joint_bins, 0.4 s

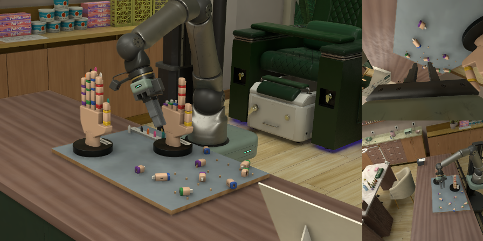R joints 62 21 -13 88 37 70 61, 312 -484 161, 51 5 -86, -48 85 -23, 26. Torso joints 318. Base. Camera 1485 -1541 670, -68 66 -30, 69 72 3

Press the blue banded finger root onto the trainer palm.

136 178 139 70 125 177 106 61 128 128 128 128
